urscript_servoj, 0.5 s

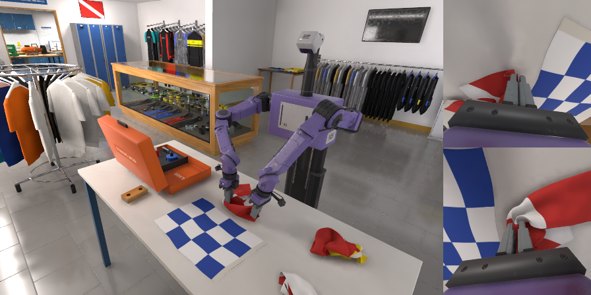R joints 77 20 82 73 -72 -89 -13, 551 -69 51, 0 0 -100, -100 -8 0, 11. L joints 114 1 19 83 -8 -32 -62, 551 92 51, 7 -20 -98, 100 0 7, 6. Torso joints 824. Base. Camera 1297 604 776, -65 -64 -41, -71 71 2
servoj([1.3423, 0.3476, 1.4316, 1.2787, -1.2619, -1.5510, -0.2317]) # right
rq_move(226) # right
servoj([1.9810, 0.0164, 0.3398, 1.4464, -0.1342, -0.5572, -1.0853]) # left
rq_move(238) # left
set_torso([0.824])
set_base([0.000, 0.000, 0.0000])

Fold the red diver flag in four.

servoj([1.3419, 0.3469, 1.4317, 1.2769, -1.2617, -1.5508, -0.2329]) # right
rq_move(185) # right
rq_move(255) # left
set_base([0.000, 0.000, 0.0001])
